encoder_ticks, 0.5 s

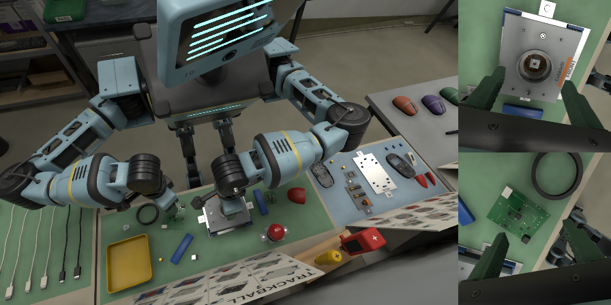R joints 116 55 -72 135 -85 102 -44, 378 -215 71, 0 0 -100, -83 -56 0, 72. L joints 137 9 -94 98 104 -86 -2, 441 -36 92, -1 -1 -100, -100 1 1, 74. Torso joints 303. Base. Camera 639 -105 727, -50 17 -85, 29 96 3
3363,2668,1232,3584,1078,3203,1547,72,3612,2147,977,3163,3228,1075,2023,74,303,0,0,2048

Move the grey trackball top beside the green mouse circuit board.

3363,2668,1232,3584,1078,3203,1547,72,3573,2145,951,3174,3185,1103,2033,74,303,0,0,2048
